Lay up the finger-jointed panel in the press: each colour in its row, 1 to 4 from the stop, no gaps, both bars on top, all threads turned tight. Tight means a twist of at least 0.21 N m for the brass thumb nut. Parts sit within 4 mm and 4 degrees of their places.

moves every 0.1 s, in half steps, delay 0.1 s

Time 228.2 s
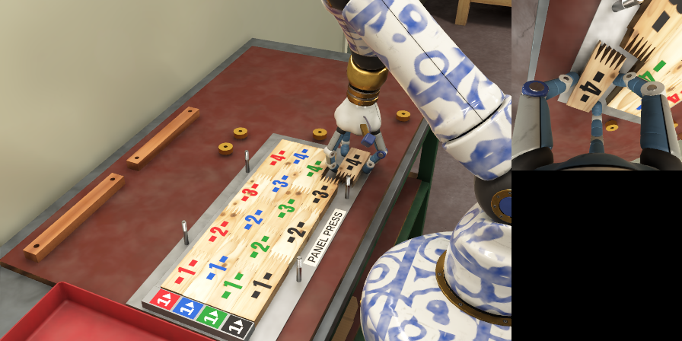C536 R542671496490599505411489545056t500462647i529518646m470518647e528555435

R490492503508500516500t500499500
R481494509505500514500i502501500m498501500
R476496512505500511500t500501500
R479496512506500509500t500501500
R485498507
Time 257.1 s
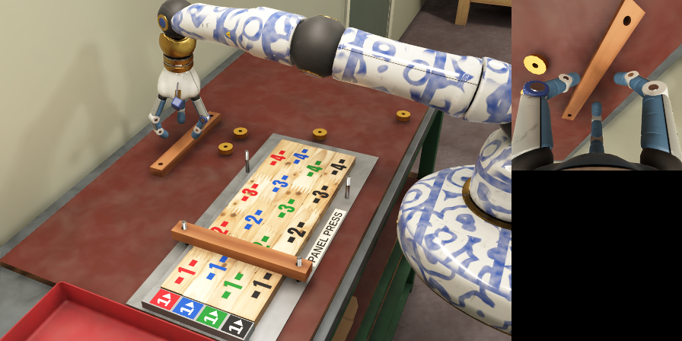C536 R454663522491600505411490544058t500463647i532519647m468519647e522595467

R500510500
R500510500
R500516500
R500524500
R500528500
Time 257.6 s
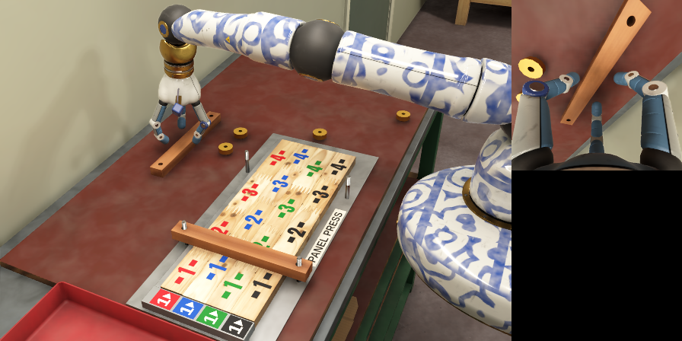C536 R454667522491600505411490544059t500463647i532519647m468519647e521597467

R500526500
R502516501
hold
hold
hold
Rt500507500
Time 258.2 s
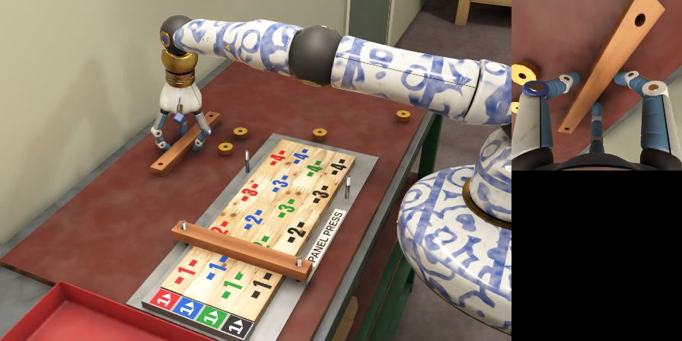C536 R454671522491600505411490544059t500463647i532519647m468519647e521599467

Rt500504502
Rt500504502
R500500500t500504502
Rt500504502
Rt500506501
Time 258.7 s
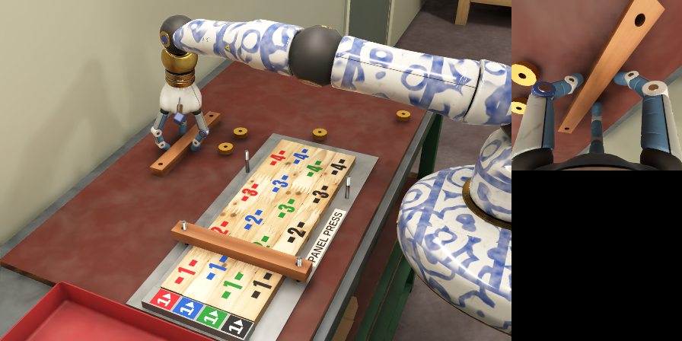C536 R454671522491600505411490544054t500469649i532519647m468519647e521599467

Rt500507500
Rt500509499
Rt500509498
Rt500511498
Rt500512497
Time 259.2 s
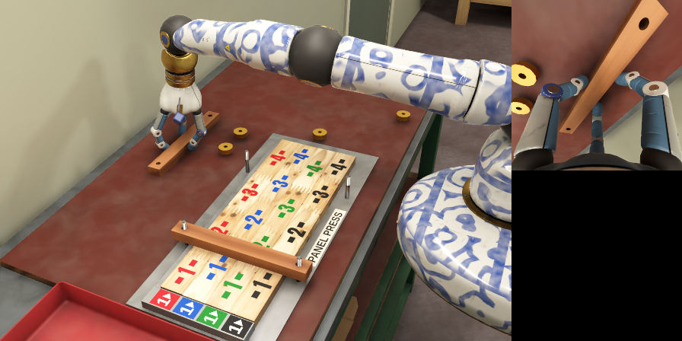C536 R454671522491600505411490544050t500477650i532520647m468520647e521599467

Rt500513495
R500496500t500515493
R500486500t500515493
R500470500t500515493
R500452500
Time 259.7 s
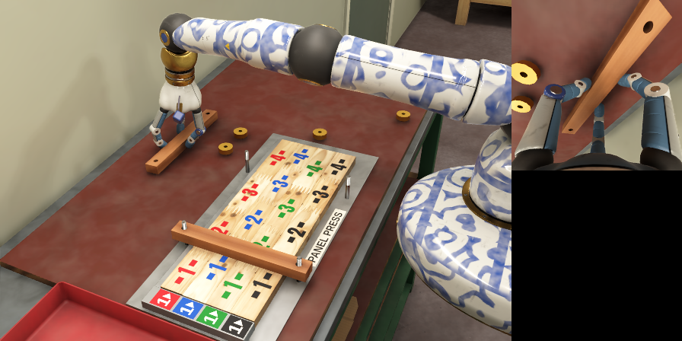C536 R454670522491600505411490544050t500483648i532524647m468524647e521599467

R500442500499498502500
R500440500500498503500
R501446498
R501466498
hold
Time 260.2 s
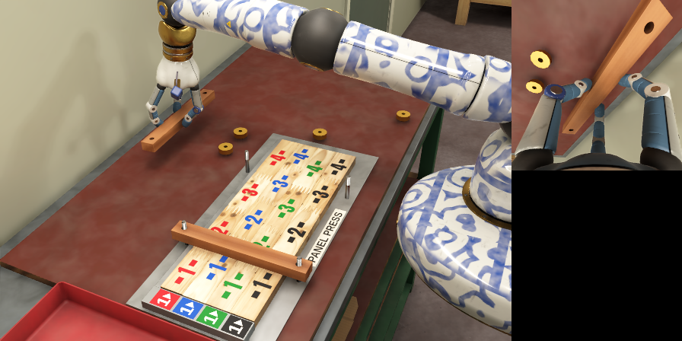C536 R453656522490599505411489543050t500483647i532525647m468525647e522592466

hold
R500498500
hold
hold
R517482490500490500500
R538466478500474500500e503428445
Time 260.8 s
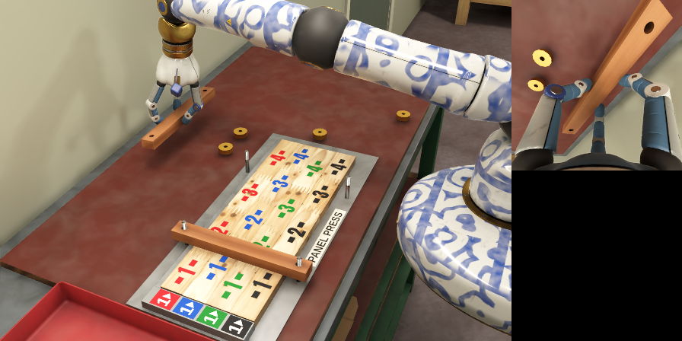C536 R454655522490599505411489544050t500483647i532525647m468525647e522592467

R571470458500452500500e512398419
R596488444500432497500e524394416
R610498434498422496500e539398427
R613498434498420496500e549404447
R615498435498420499500
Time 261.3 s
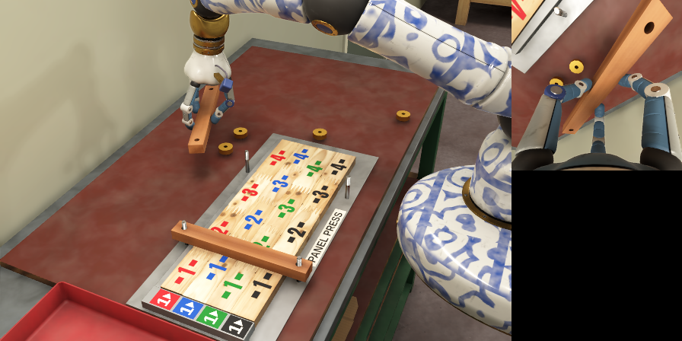C536 R472651511489599499401489500050t500484647i532525647m468525647e527568449

R612498436498420499500
R612498436497422500500
R612498436496422502500
R612498436496422502500
R604502440498426503500
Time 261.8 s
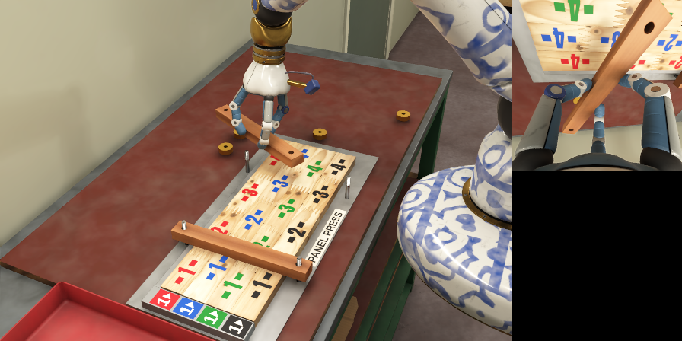C536 R501651494490599490425486436050t500484647i532525647m468525647e545546442

R572520459498446503500
R540534480497470500500
R515528493
hold
R503500500500500500500
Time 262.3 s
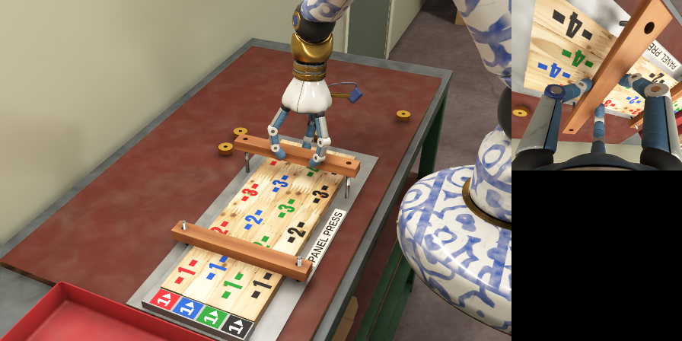C536 R517656484492599485456483412050t500484647i532525647m468525647e554539443

hold
hold
R499502502499500502500
R499506502496500502500
R499510502
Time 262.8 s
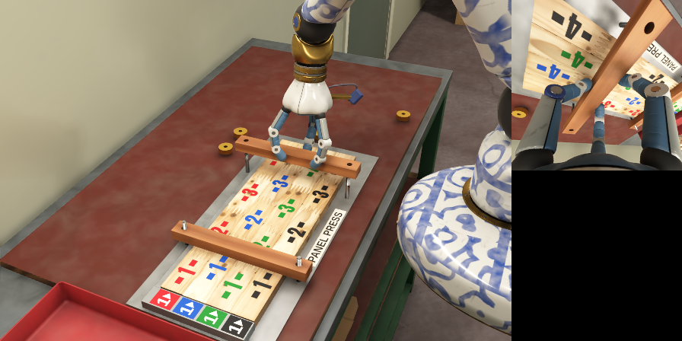C536 R517657484492599485456483412050t500484647i532525647m468525647e554539443

R500510500
R501508498
R501508498
hold
hold
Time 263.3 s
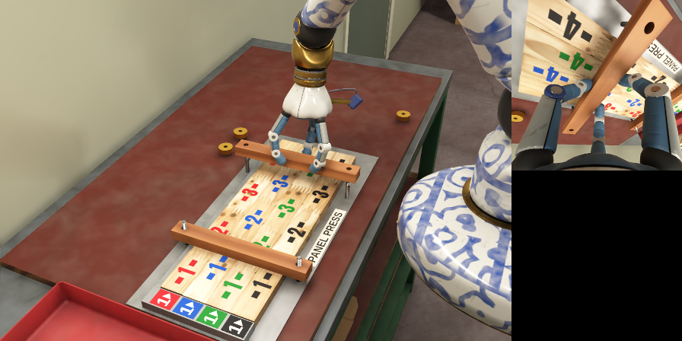C536 R517659484492598483456481412050t500484647i532525647m468525647e552541444

hold
R500508500
R500516500
R500520500
R500520500
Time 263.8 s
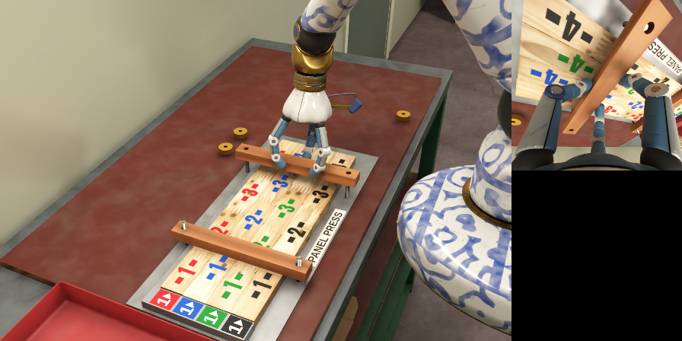C536 R517662484492598483456481412050t500484647i532525647m468525647e551541445

R500520500
R500518500
R500512500
R500504500
hold
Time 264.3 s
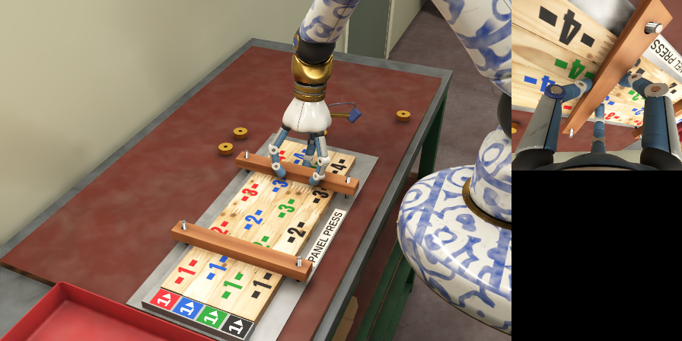C536 R517666484492598483456481412050t500484647i532525647m468525647e548544446

hold
R500498497t500503500i500497500m500497500
R498498496t500501500i500500501m501500500
R498498496t500499500i501501500m499501500
R498500496t500499499i502501500m498501500
R498498493t500499499i503501500m497501500
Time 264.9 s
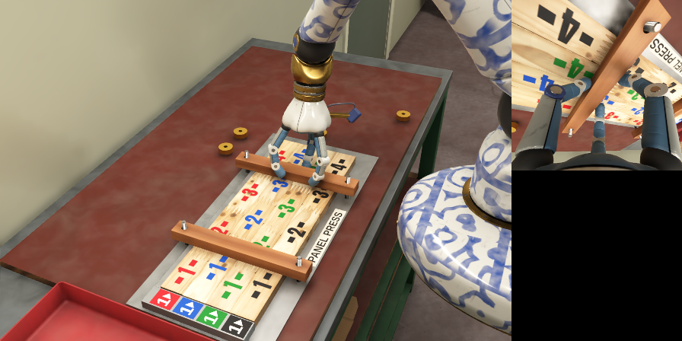C536 R517666484492598483456481412052t500482648i533526647m468526647e548544446

R498496493t500499499i503501500m497501500
R498480496t500490499i508502500m492502500
R498460499t500480497i510501499m490501499
R500448500t500479497i507499499m493499499
R502450501t500489499i502498500m498498500
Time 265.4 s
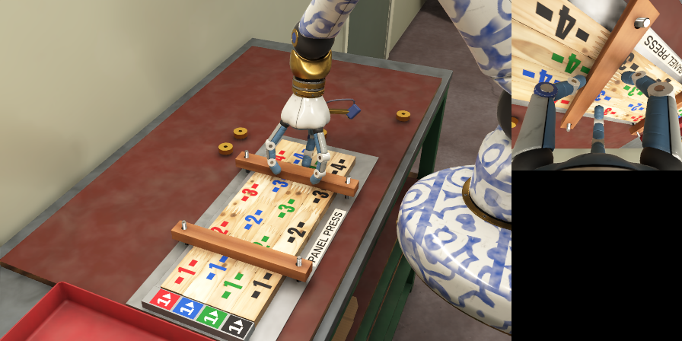C536 R516662482492598483456481412070t500469647i541527647m460527647e550542444

R500468500t500499500i499497500m501497500
Ri497497500m503497500
Rt500502501i497497500m504497500
Ri496498500m504497500
Ri496498500m504497500
